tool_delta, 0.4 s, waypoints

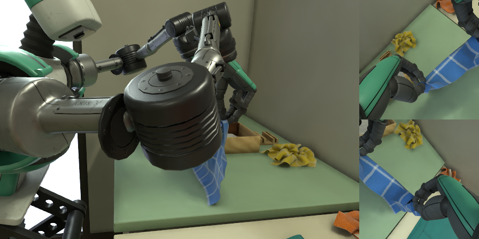R 111 167 646, -19 98 -10, 88 22 42, 0, tips 17 46 122, 23 55 124, 6 55 124, -10 43 56, -22 42 51. L 63 167 806, -20 98 -4, -97 -20 -15, 0, tips 16 -42 122, 23 -55 124, 6 -55 123, -10 -43 56, -22 -42 51. Base. Camera 377, 1 26 97, 100 -4 0

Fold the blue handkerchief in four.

R497522511495500500500t500509496i499497499m499495498r499500499l501499501 L498479512504500500500t501490496i499505498m500503498r500500500l501501500 B500500500
